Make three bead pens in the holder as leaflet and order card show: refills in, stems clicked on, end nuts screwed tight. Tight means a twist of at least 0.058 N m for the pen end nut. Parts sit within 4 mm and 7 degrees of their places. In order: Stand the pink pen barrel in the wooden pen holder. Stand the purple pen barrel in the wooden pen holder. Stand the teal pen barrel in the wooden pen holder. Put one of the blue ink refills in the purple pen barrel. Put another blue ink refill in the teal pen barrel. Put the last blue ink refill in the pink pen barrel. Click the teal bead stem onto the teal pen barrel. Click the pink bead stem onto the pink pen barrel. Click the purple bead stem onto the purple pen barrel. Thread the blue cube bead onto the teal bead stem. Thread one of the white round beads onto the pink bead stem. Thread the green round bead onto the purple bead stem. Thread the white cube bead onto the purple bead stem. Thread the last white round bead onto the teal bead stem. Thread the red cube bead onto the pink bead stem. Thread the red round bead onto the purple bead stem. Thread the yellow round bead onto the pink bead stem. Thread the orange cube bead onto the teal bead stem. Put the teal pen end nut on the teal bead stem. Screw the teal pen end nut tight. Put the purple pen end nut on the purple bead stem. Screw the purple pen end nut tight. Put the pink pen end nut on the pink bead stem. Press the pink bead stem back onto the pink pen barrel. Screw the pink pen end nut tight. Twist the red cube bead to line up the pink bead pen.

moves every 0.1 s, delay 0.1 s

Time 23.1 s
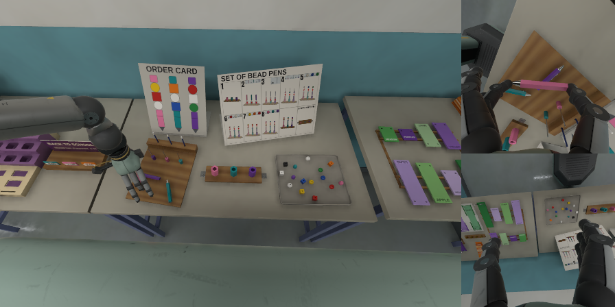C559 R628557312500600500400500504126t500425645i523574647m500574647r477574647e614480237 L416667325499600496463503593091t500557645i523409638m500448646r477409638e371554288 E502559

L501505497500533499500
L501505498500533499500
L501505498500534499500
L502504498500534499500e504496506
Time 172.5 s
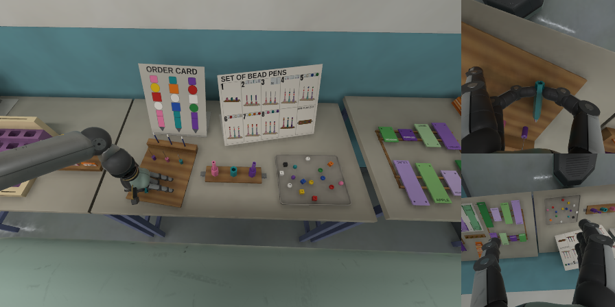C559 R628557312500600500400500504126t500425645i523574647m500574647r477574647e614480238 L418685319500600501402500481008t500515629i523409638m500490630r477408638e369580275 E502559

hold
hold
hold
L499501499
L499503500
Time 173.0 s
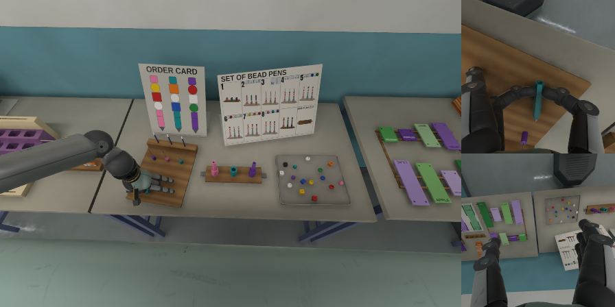C559 R628557312500600500400500504126t500425645i523574647m500574647r477574647e614480238 L419687319500600501402500481007t500515629i523409638m500489631r477409639e370581275 E502559

L500504500
L500499499
hold
hold
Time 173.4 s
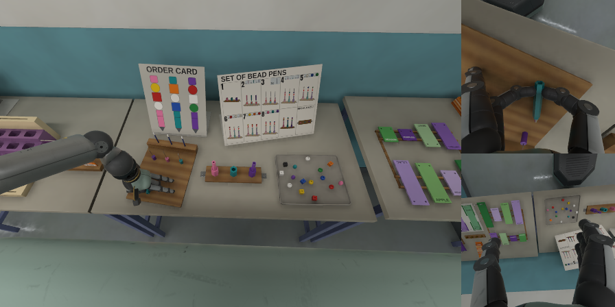C559 R628557313500600500400500504126t500425645i523574647m500574647r477574647e614481238 L418687319501600501402501481007t500514629i523408638m500489631r477409639e369581275 E502559

hold
hold
hold
Lt500498499m500503498r500498499
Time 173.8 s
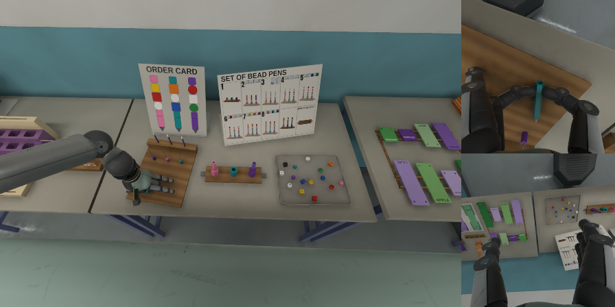C559 R628557312500600500400500504126t500425645i523574647m500574647r477574647e614480238 L419687319500600501402501481007t500514629i523408638m500489631r477409639e370581275 E502559

Lt500499500m500501500r500499500
Lt500501500i500501500m500499500
Li500501500r500501501
Lt500502500i500500501m500499500
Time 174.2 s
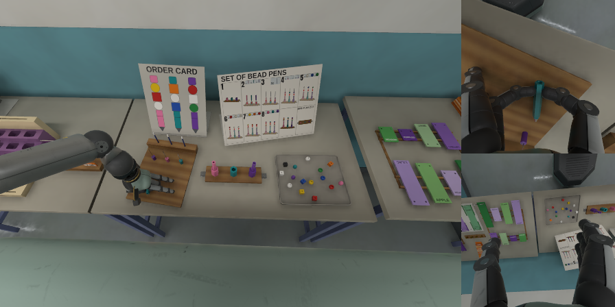C559 R628557312500600500400500504126t500425645i523574647m500574647r477574647e614480238 L419687319500600501402500481008t500515629i523408638m500489631r477409638e370581275 E502559

Lt500502500i500501501m500498500
Lt500505500m500495500
Lt500507500i500499500m500492500r500497498
Lt500505500i500492493r500491493
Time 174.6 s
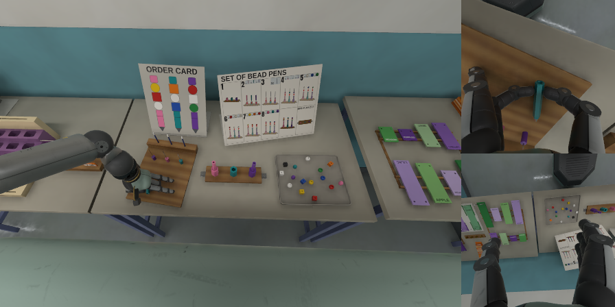C559 R628557312500600500400500504126t500425645i523574647m500574647r477574647e614480238 L419687319500600501402500481013t500517629i523409638m500487631r477409638e370581275 E502559

Li500491493r500490492
Li500490491
Li500494495r500496496
L500497499
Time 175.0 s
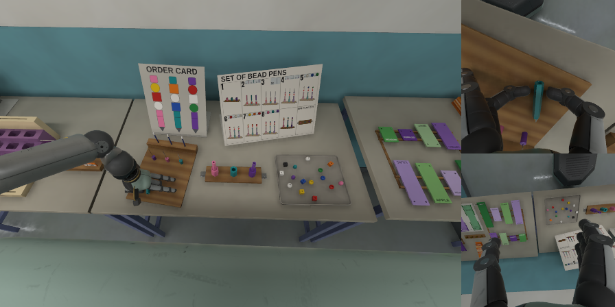C559 R628557312500600500400500504126t500425645i523574647m500574647r477574647e614480238 L418687319500600501402500481024t500522629i523399631m500480631r477400631e370581275 E502559

L500491499r500498498
L500485499r500496496
L499478499r500496496
L499479499499500500500
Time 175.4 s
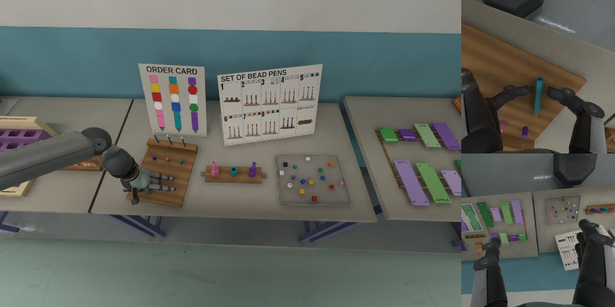C559 R628557312500600500400500504126t500425645i523574647m500574647r477574647e614480238 L418683319500600501402500481024t500522629i523398630m500480631r477401632e369580274 E502559

L500491499
L501501499
L500503499
hold
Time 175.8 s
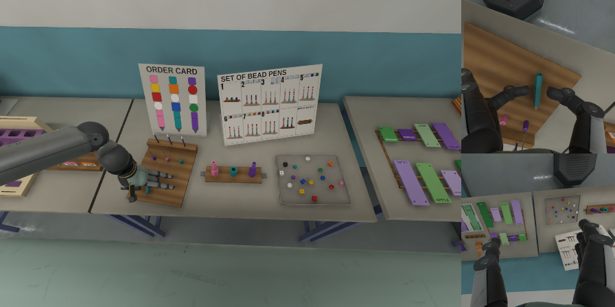C559 R628557312500600500400500504126t500425645i523574647m500574647r477574647e614480238 L418679319500600500402500481024t500522629i523398630m500480631r477401633e368578275 E502559

hold
L500499499
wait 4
L500500499
L500503499
L500505499
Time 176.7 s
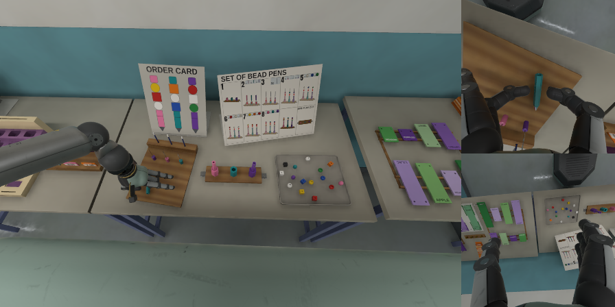C559 R628557312500600500400500504126t500425645i523574647m500574647r477574647e614480238 L418680319500600500402500481024t500522629i523398630m500480631r477401633e368578275 E502559

L500505499
L500505499
L500505499
L500505499
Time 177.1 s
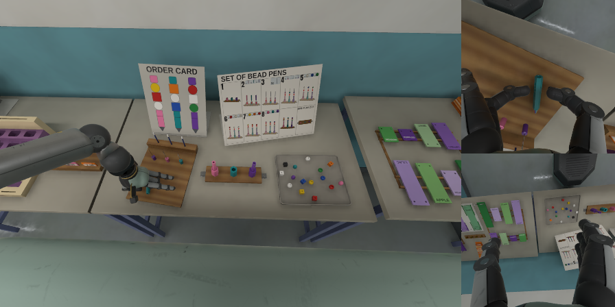C559 R628557312500600500400500504126t500425645i523574647m500574647r477574647e614480238 L418682319500600500402500481024t500522629i523398630m500480631r477401633e369579275 E502559

L500505500
L500505500
L500505499
L500505499
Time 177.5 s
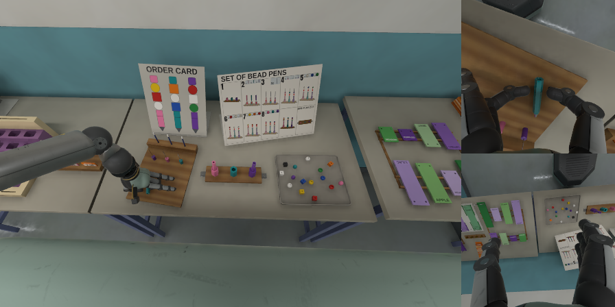C559 R628557312500600500400500504126t500425645i523574647m500574647r477574647e614480238 L418685319500600500402500481024t500522629i523398630m500480631r477401633e370580275 E502559

L499505500
L499505500
L500505499
L501505499
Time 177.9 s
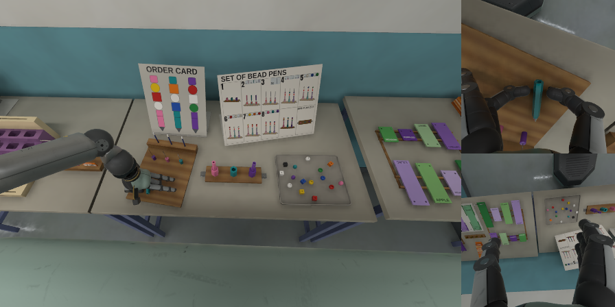C559 R628557312500600500400500504126t500425645i523574647m500574647r477574647e614480238 L418687319500600500402500481024t500522629i523398630m500480631r477401633e370582275 E502559

L500504499
L500499499r500498498
Lt500499500r500497497
Lr500495496
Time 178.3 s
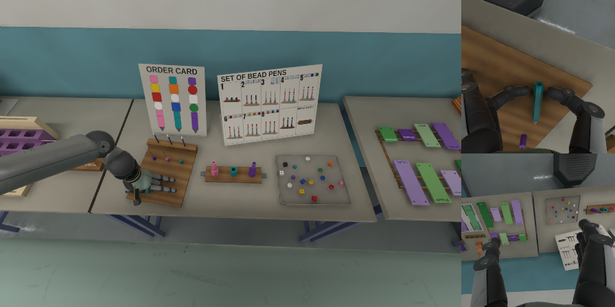C559 R628557313500600500400500504126t500425645i523574647m500574647r477574647e614481238 L418688319500600500402500481024t500522629i523398630m500480631r477401633e370582275 E502559

Lr500494495
Lr500496497
Lr500498498
Lt500499500m500502500
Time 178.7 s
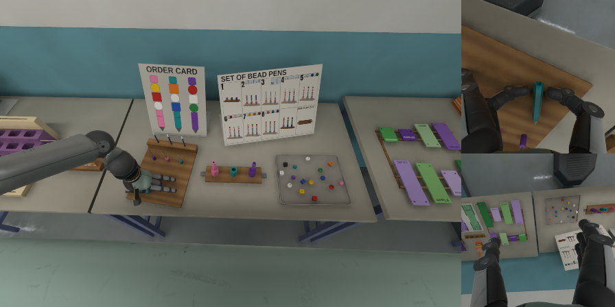C559 R628557312500600500400500504126t500425645i523574647m500574647r477574647e614480238 L418688319500600500402500481024t500522629i523398630m500480631r477398630e370582275 E502559

Lt500496500m500505500
Lt500495500m500505500
Lm500506500
Lt500497500m500506500
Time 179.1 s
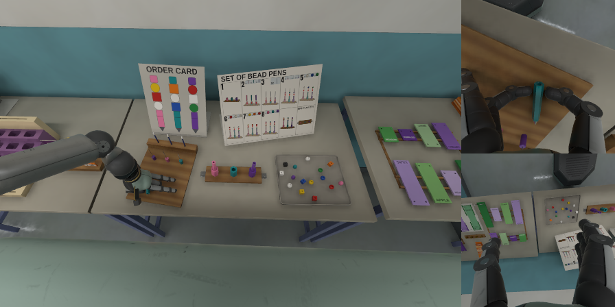C559 R628557312500600500400500504126t500425645i523574647m500574647r477574647e614480238 L418688319500600500402500481018t500519629i523398630m500484631r477400631e370582275 E502559

Lt500497500m500506500
Lt500499500m500501500
L500500499t500500499i500501500m500503498r500499499
L500501499t500498498i500504503m500505496r500502501
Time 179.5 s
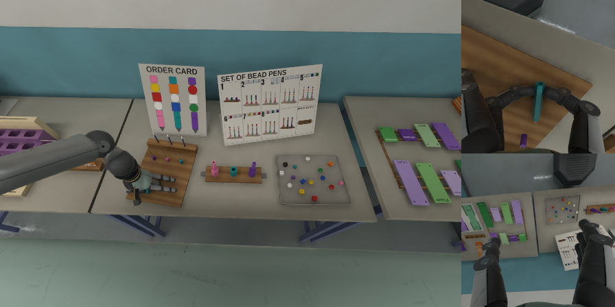C559 R628557312500600500400500504126t500425645i523574647m500574647r477574647e614480238 L418688319500600500402500481011t500517630i523398630m500488632r477400631e370582275 E502559

Li500506505r500505504
Lt500497499i500505504m500506498r500505504
L498501499499500501500i500504503m500505499r500504503
Lt500496498i500504503r500504503
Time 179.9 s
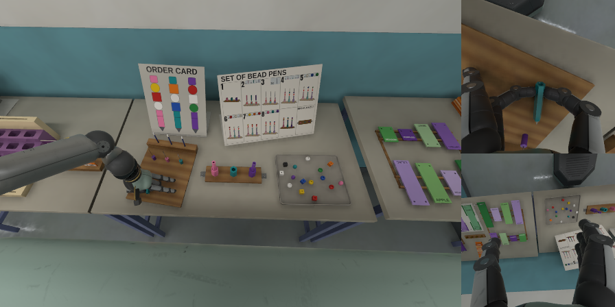C559 R628557312500600500400500504126t500425645i523574647m500574647r477574647e614480238 L419688319501600500402501481010t500517629i523404635m500489630r477404635e370582275 E502559

L498501498i500504503
hold
hold
L499491499500500501500
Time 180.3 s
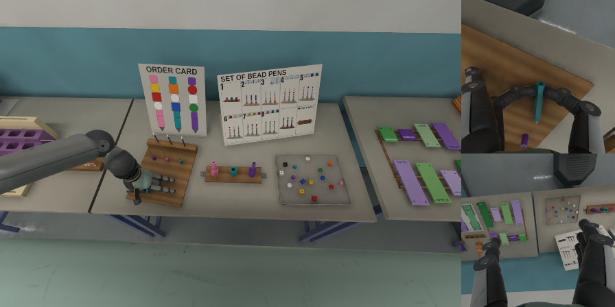C559 R628557313500600500400500504126t500425645i523574647m500574647r477574647e614480238 L419688319501600500402501481009t500516629i523406636m500489631r477406636e370582275 E502559

L498483498
L499487498
L499496499
L500505500
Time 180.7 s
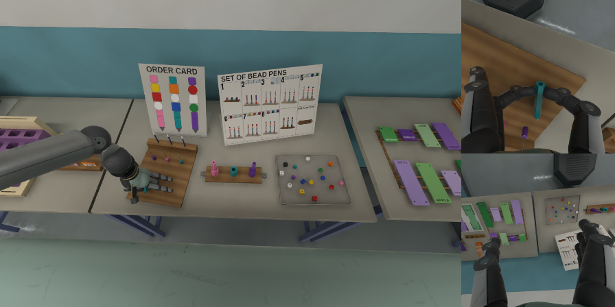C559 R628557312500600500400500504126t500425645i523574647m500574647r477574647e614480238 L418683319500600500402500481009t500516629i523410639m500489631r477410639e369580275 E502559

L500511500
L500509499
L499503499501500500500
hold
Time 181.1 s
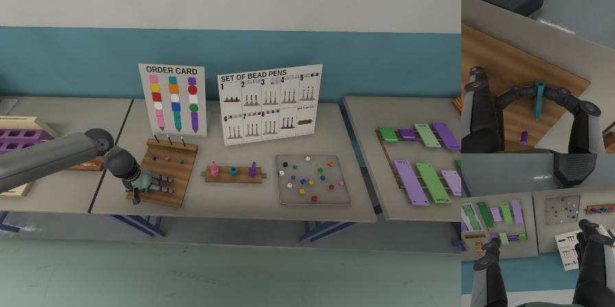C559 R628557312500600500400500504126t500425645i523574647m500574647r477574647e614480237 L418687319500600500402500481009t500516629i523410640m500489631r477410639e370582275 E502559

hold
hold
L500502499
L500503499
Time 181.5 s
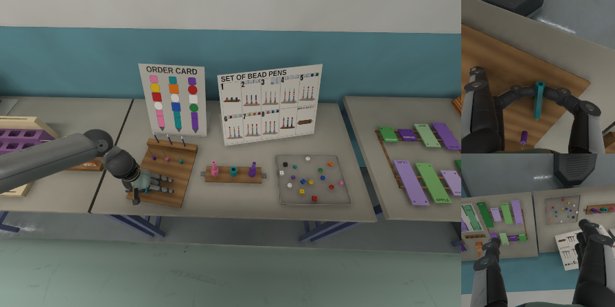C559 R628557312500600500400500504126t500425645i523574647m500574647r477574647e614480238 L418687319500600501402500481009t500516629i523410639m500489631r477410639e370581275 E502559

L500499499
Lm500506497r500499499
hold
hold
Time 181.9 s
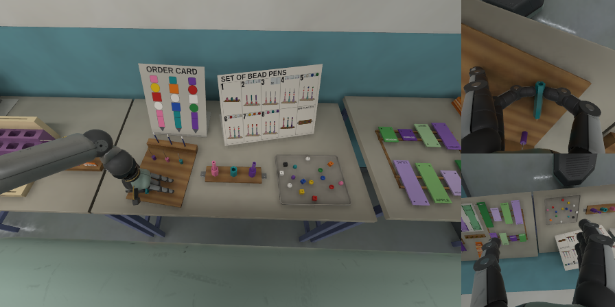C559 R628557313500600500400500504126t500425645i523574647m500574647r477574647e614480238 L418687319501600501402501481009t500516629i523410639m500489631r477411640e370581274 E502559

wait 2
Lt500497499i500501501m500504498r500502501
Lt500499499i500499500m500502499r500499499
Lt500501500m500499500r500499500
hold
Lt500501500m500499500
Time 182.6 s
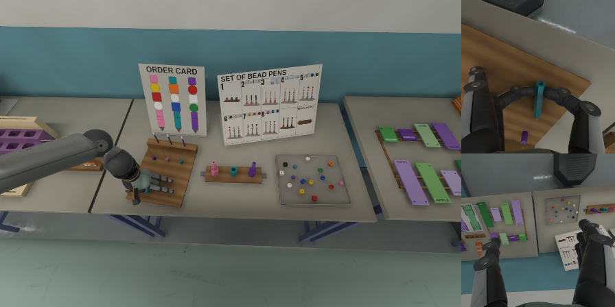C559 R628557312500600500400500504126t500425645i523574647m500574647r477574647e614480238 L418687319501600501402501482010t500516629i523410639m500489631r477412641e370581275 E502559

Lt500501500r500501501
Lt500503500m500497500r500503502
Lt500506500i500498498m500492500r500498499
Lt500505500i500495496r500490492
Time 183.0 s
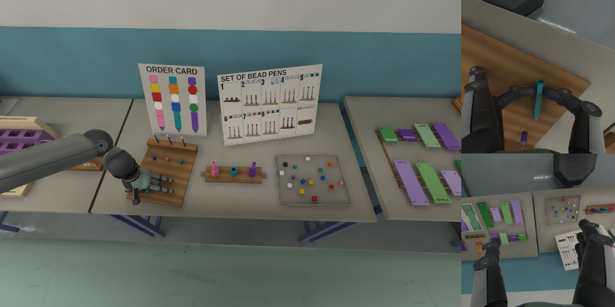C559 R628557312500600500400500504126t500425645i523574647m500574647r477574647e614480238 L418687319500600501402501481013t500518629i523410639m500487631r477411640e370581275 E502559

Lt500502500i500489491m500495499
Li500488491r500487489
Lr500491492
L500498499i500495496r500494495
